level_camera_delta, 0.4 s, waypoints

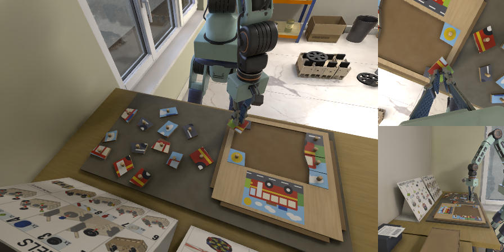R 140 484 402, 0 100 0, -93 0 -36, 11. Base. Camera 576, -6 78 62, 100 7 0

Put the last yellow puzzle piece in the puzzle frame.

R515512483499467500489 B501500500
